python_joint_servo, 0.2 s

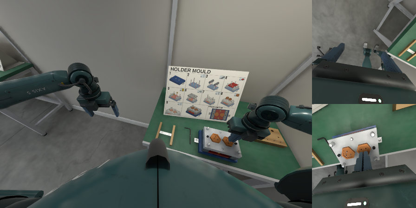R joints 24 82 -39 131 75 -83 62, 306 -333 112, 0 0 -100, -27 -96 0, 2. L joints 80 60 -85 117 -96 89 -123, 400 248 161, 0 0 -100, 0 -100 0, 110. Torso joints 428. Base. Camera 108 1 555, 67 1 -74, 1 -100 0
right.servo_j([0.410, 1.437, -0.679, 2.289, 1.303, -1.452, 1.077])
right.gripper.move(0.002)
left.servo_j([1.394, 1.049, -1.478, 2.045, -1.677, 1.556, -2.149])
left.gripper.move(0.110)
torso.move(0.428)
base.move(0.000, 0.000, 0.000)

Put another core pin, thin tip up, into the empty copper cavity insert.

right.servo_j([0.408, 1.436, -0.681, 2.287, 1.299, -1.449, 1.076])
right.gripper.move(0.000)
